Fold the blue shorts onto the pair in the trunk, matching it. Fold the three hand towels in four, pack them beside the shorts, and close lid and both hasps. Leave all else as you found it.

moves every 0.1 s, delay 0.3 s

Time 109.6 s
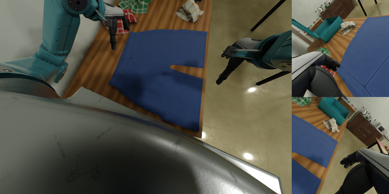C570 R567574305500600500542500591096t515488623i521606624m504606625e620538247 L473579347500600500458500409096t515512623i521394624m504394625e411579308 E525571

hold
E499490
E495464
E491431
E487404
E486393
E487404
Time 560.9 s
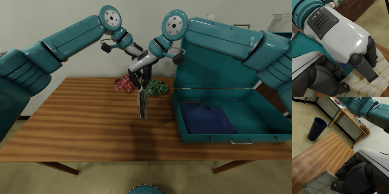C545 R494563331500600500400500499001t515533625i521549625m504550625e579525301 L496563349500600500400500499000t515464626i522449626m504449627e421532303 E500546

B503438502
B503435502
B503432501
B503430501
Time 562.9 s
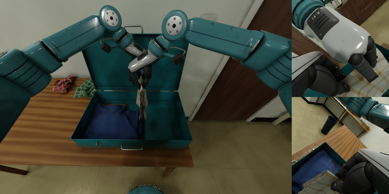C545 R494563331499600500400499499001t515533625i521549625m504550625e578525301 L496563349499600500400499499000t515464626i522449626m504449627e421532303 E500546

B501484500
B500491500
hold
hold
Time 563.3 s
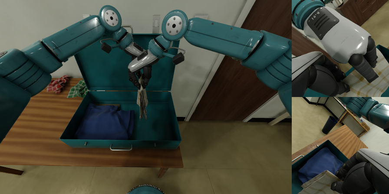C545 R494563331499600500400499499001t515533625i521549625m504550625e579525301 L496563349499600500400499499000t515464626i522449626m504449627e422532303 E500546

hold
hold
hold
hold
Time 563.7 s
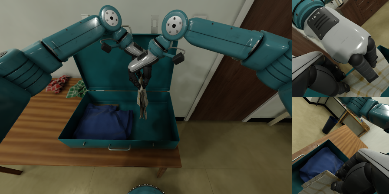C545 R494563331500600500400500499001t515533625i521549625m504550625e581525302 L496563349499600500400499499000t515464626i522449626m504449627e424532303 E500546

hold
hold
hold
hold
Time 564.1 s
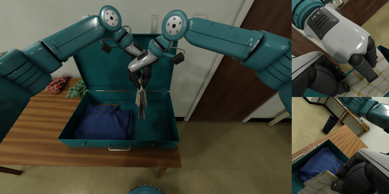C545 R494563331500600500400500499001t515533625i521549625m504550625e581525301 L496563349499600500400499499000t515464626i522449626m504449627e423532303 E500546

hold
hold
hold
hold
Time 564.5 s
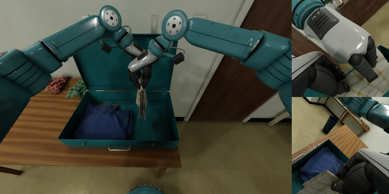C545 R494563331500600500400500499001t515533625i521549625m504550625e580525301 L496563349499600500400499499000t515464626i522449626m504449627e423532303 E500546

hold
hold
hold
hold
